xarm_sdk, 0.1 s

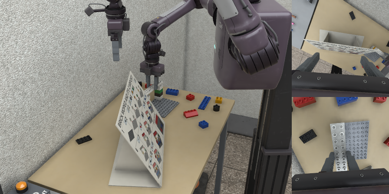R 363 -398 107, 0 0 -100, -86 51 0, 31. L 484 -11 445, 0 0 -100, 0 -100 0, 110. Base. Camera 366 1148 902, 2 -87 -48, -100 -1 -1
right.set_servo_cartesian([363.4, -397.8, 106.7, 180.0, 0.1, -120.4])
right.set_gripper_position(238)
left.set_servo_cartesian([484.0, -11.4, 445.2, -179.9, 0.1, 0.0])
left.set_gripper_position(850)
base.move(0.0, 0.0, 0.0)

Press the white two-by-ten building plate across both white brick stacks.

right.set_servo_cartesian([362.8, -398.1, 105.8, 180.0, 0.1, -120.3])
right.set_gripper_position(0)
left.set_servo_cartesian([483.4, -11.4, 445.4, -179.9, 0.1, 0.0])
base.move(-0.1, 0.1, 0.0)
